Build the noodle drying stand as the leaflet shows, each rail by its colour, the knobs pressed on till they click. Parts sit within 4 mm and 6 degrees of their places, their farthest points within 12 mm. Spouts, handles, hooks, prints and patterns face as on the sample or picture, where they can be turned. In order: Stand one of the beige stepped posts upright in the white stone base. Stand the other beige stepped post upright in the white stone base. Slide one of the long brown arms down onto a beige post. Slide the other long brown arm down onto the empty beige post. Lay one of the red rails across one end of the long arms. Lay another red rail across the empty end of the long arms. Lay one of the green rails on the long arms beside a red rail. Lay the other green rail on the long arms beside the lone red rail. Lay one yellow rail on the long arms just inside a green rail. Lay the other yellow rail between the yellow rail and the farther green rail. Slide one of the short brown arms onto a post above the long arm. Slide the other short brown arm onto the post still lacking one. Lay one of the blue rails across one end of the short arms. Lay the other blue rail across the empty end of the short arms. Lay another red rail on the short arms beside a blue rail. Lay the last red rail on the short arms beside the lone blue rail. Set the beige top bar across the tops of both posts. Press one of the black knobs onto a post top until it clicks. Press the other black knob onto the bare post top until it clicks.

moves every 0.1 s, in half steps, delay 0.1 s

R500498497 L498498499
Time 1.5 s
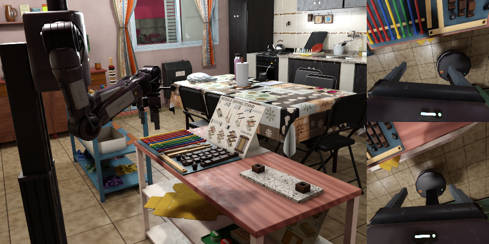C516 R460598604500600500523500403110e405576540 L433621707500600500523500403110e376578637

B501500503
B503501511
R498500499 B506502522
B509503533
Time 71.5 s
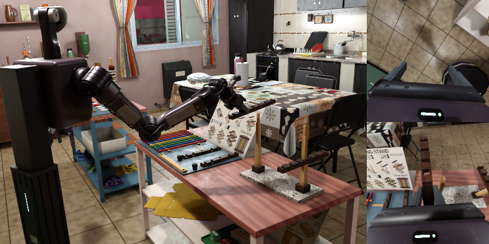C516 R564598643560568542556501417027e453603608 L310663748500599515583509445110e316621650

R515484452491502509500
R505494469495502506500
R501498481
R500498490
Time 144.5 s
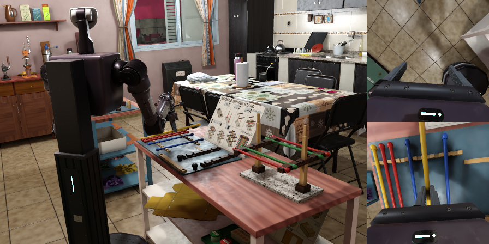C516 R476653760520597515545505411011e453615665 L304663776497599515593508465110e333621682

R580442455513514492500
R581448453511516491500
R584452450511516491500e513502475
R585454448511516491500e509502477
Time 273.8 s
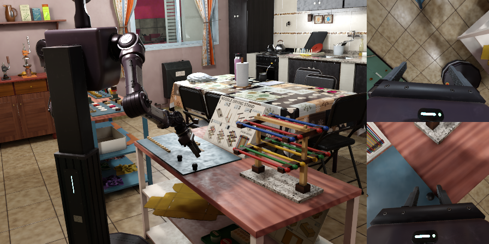C516 R505657658551586494488500401046e445571589 L304634776496599515593509465110e333593682

R482516497
R490508500502498501500
R496504499
hold
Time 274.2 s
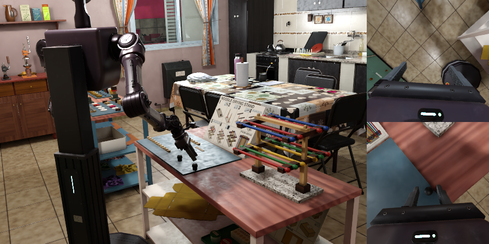C516 R502659658550586495490500401046e444571589 L304634776496599515593509465110e333592682

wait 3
R498498499
R498500499
R498514499
R500528500497498500500
R500538500
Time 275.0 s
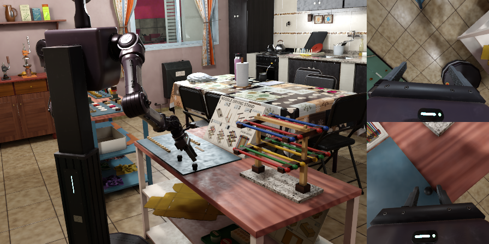C516 R502661658550586495490500401046e444571589 L304634776496599515593509465110e333592682

R503542500500500500500
R500538497
R498526499
R498514499
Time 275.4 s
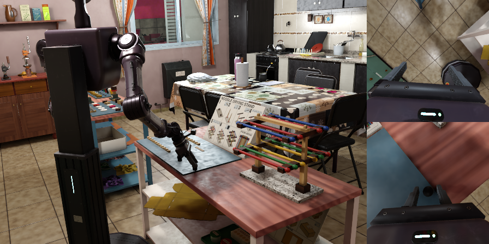C516 R502670658550586494490499400046e443575593 L304635776496599515593509465110e333592682

hold
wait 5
R501500498
hold
R501500498
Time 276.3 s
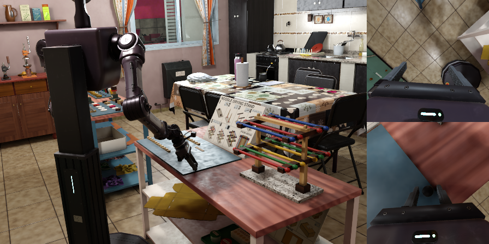C516 R503672658550586494490499400046e443576594 L304634776496599515593509465110e333592682

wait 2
R500498497500500500460
R500498497500500500460
R498500499500500500460
R500500500500500500461
hold
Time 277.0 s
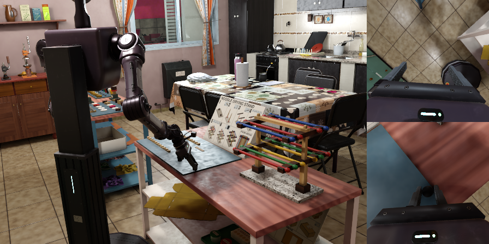C516 R503672658550586494490499400029e443576594 L304634776496599515593509465110e333592682

hold
R500498497
R500484497e504490491
R501466498503500500500e506484485
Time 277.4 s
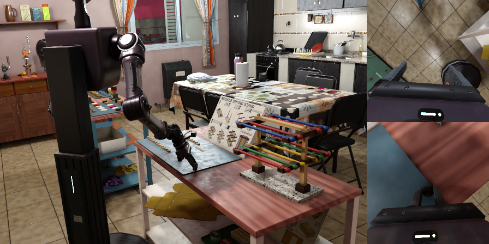C516 R503671658550586494490499400028e443576594 L304635776496599515593509465110e333592682

R506444499503502500500
R514426498
R531416498497504498500
R547412497495506496500
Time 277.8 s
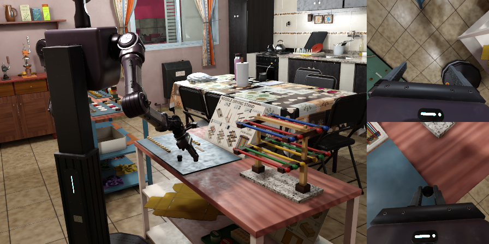C516 R505657658550586494489500401028e443571589 L304634776496599515593509465110e333592682

R561414495495508496500
R568420492494508495500
R570422492495508494500
R574424490495508494500
